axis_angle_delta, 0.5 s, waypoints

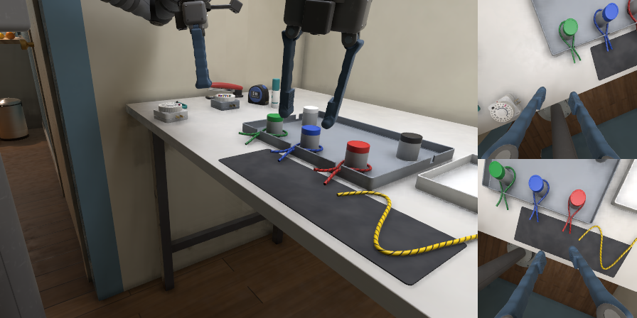R 668 25 932, -7 14 -99, 95 -28 -10, 50. L 428 272 931, 13 -7 -99, 24 -96 10, 50. Camera 657 -457 1042, -17 91 -38, 98 20 2

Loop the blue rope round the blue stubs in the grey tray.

done
